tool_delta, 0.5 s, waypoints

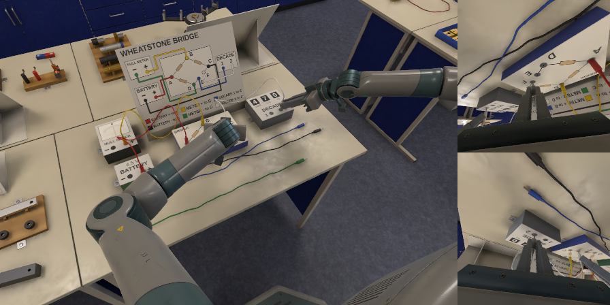R 235 735 767, -59 71 38, -54 0 -84, 11. L 10 754 653, 4 71 70, -100 0 5, 11. Base. Camera 828, 2 81 59, 100 -3 0

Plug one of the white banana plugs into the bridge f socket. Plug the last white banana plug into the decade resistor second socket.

R504500505500500500489 L506501505500501500489 B500501500
